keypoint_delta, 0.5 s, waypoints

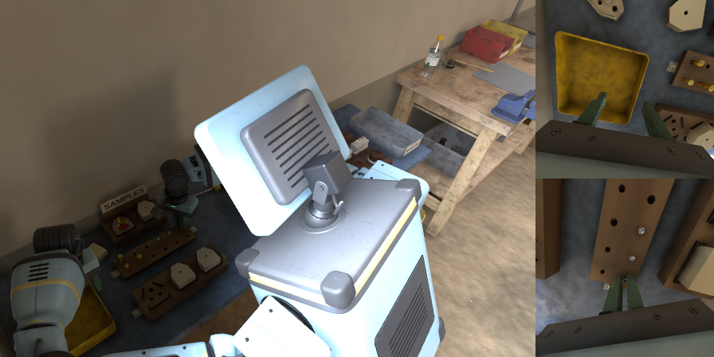R -208 939 777, 0 100 -1, -95 0 31, 9. L -393 875 489, 1 100 0, 74 0 67, 62. Base. Camera 973, 5 68 73, 100 -7 0

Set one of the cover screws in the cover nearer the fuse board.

R501481498490499503508499498
